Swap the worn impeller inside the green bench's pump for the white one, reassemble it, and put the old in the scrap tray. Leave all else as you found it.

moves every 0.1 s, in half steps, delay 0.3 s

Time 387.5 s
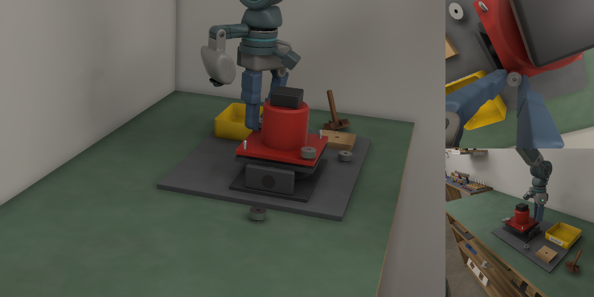C521 R518603548500600500411500454024e585481510

R506496506500562500500
R498496502500516500500
R494496496500460500500
R494498490500416498500
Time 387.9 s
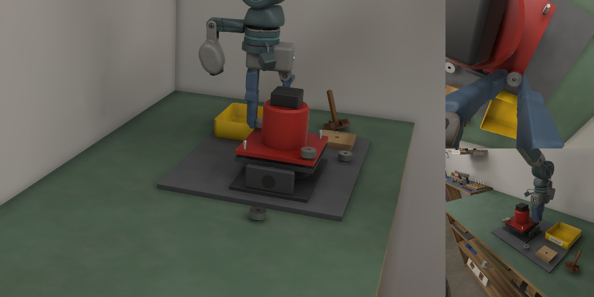C521 R519603550499600500403499525024e586481511

R496498486500396500500
R498498484500394500500
R502498482500394500500
R504498482500394500500
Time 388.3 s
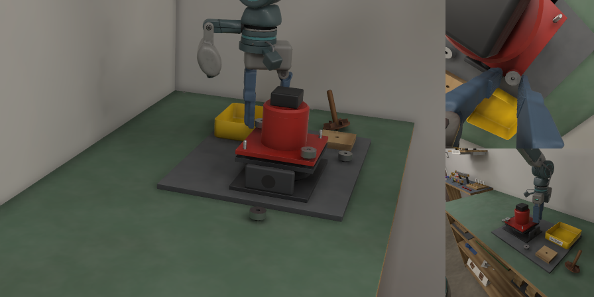C521 R518603549500600500401500488034e585481511

R506498484500394500500
R508496488500402500466
R510498496500438500500
R506498504500484500500
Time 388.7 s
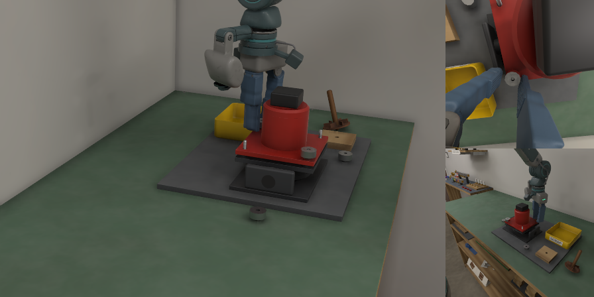C521 R518603545500600500438500421034e585481509

R502498508498540500500
R498496510500584500500
R498496512500604500500
R500496514500606500500
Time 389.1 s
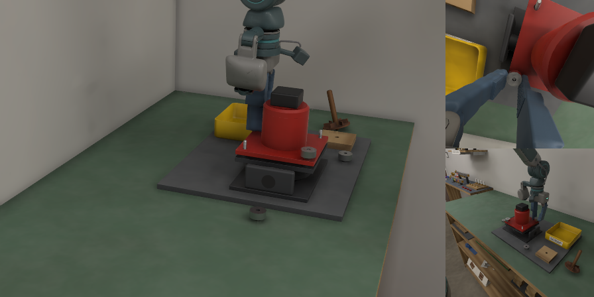C521 R519603545500600500467500406024e585480509

R504496514502606500500
R506496512502606500500
R508496512500606500500
R510498510500598500510
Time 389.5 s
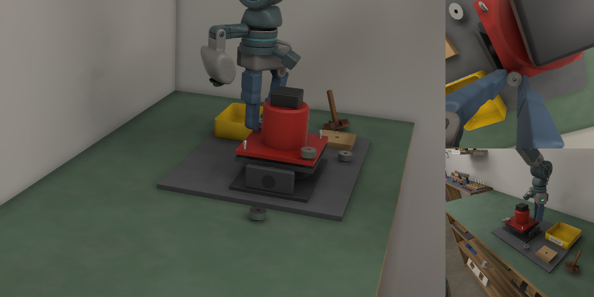C521 R518603548500600499411500454024e585481510

R506496506500562498500
R500496502500516498500
R494498496502460500500
R494498488502416500500
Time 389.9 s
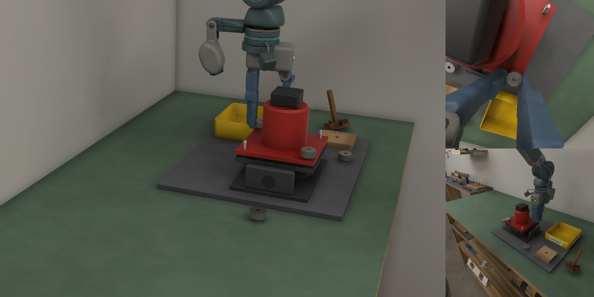C521 R519603550499600500403499525031e586481512

R496498484500396500500
R498498484500394500500
R502498484500394500500
R504496484500394500500
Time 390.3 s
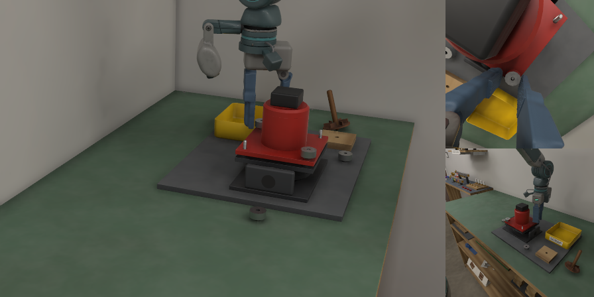C521 R518603549500600500401500488034e585481511

R506496486500394500500
R508498488498402500466
R510498494498438500500
R506498502500484500500
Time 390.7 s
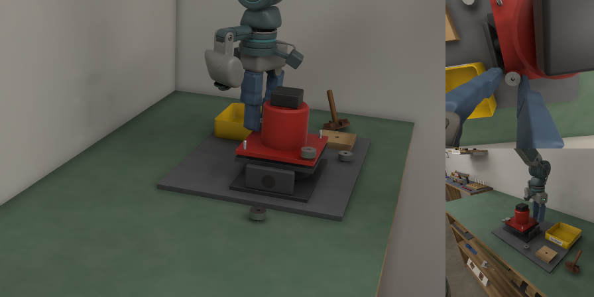C521 R518603546500600501438500421034e585480509

R500496506500540500500
R498496510500584500500
R500496512500604500500
R502496514500606500500
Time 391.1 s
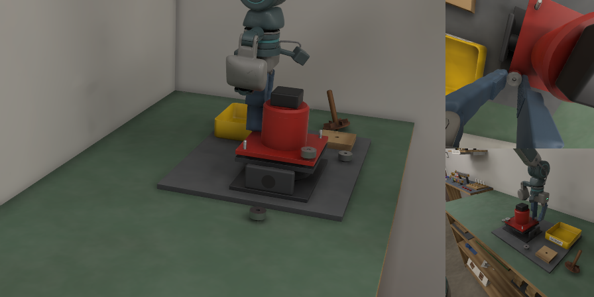C521 R519603545500600500467500406024e585480509

R504496512500606498500
R506496512500606498500
R510496512500606500500
R510496510502600500510
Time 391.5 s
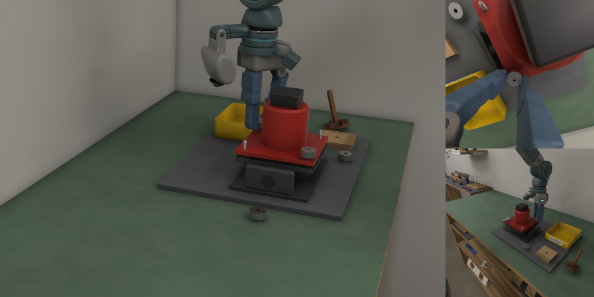C521 R518603548500600500411499454024e585481510

R506496506500562498500
R498496502500516498500
R494498496500460500500
R494498488502416500500
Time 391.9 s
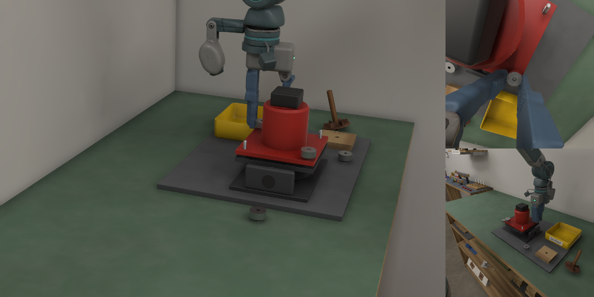C521 R519603550499600500403500525024e586481511

R496498484502396500500
R498498484500394500500
R502498484500394500500
R504496484500394500500
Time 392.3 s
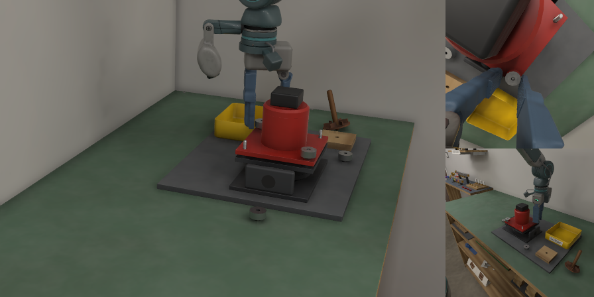C521 R518603549500600500401500488034e585481511

R506496484500394500500
R508498486498402500500
R508498492498438500500
R504498498500476500500
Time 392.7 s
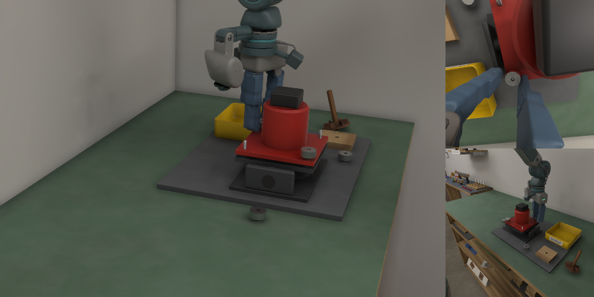C521 R518603545500600501438500421034e585480509

hold
hold
R504496502500502500466
R504496506500508500500
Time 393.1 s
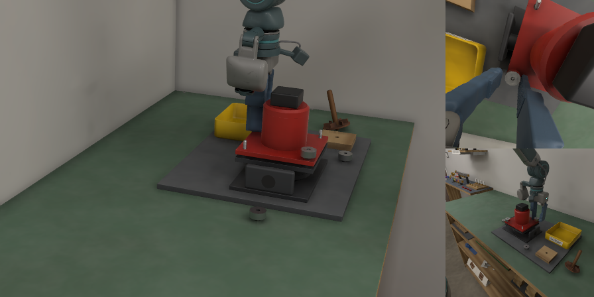C521 R518603544500600500472500404034e585479509

R502498510500544500500
R498498510500584500500
R500498512500602500500
R502498512500606500500
R504498512502606500500
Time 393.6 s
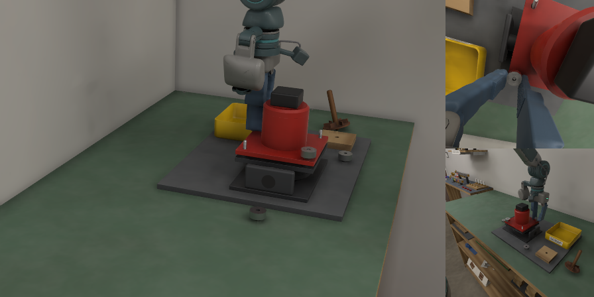C521 R518603545500600500459500409024e585480509

R506498512502606500500
R510498510500606500500
R510498510500598500510
R506498506500562498500
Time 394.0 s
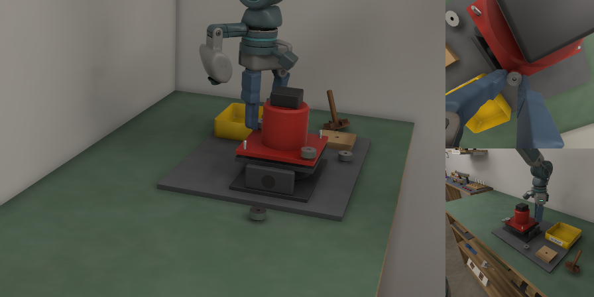C521 R518603548500600500407499463024e585481511

R498498502500518498500
R494498496500468500500
R490498488502430500500
R492498484502412500500
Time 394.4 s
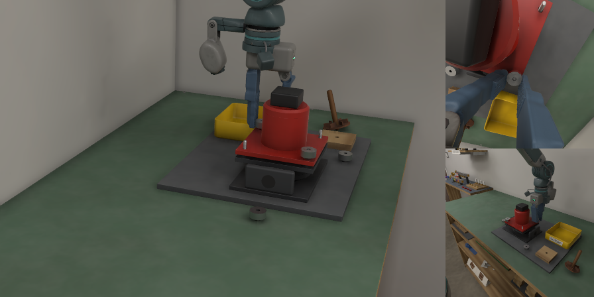C521 R519603550500600500404500527024e586481512

R494498480500408500500
R502498482500410500500
R506496484500412500500
R510496486500412500500
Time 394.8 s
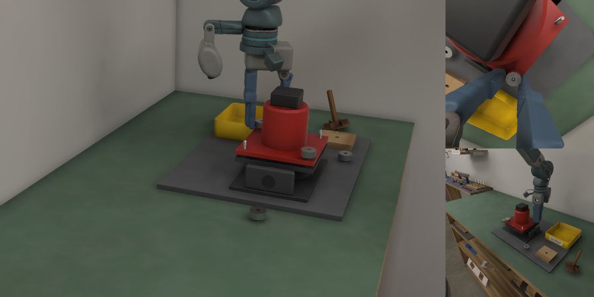C521 R518603548500600500401500488034e585481511

R512496488498418500466
R510498494498448500500
R508498502500488500500
R502498506500542500500
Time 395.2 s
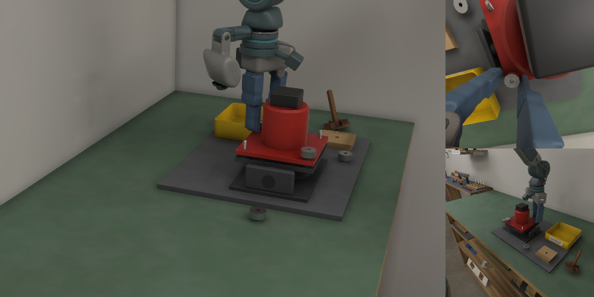C521 R518603545500600501429500429034e585480509

R498498508500584500500
R498498510500602500500
R500498510500604500500
R502498510500606500500
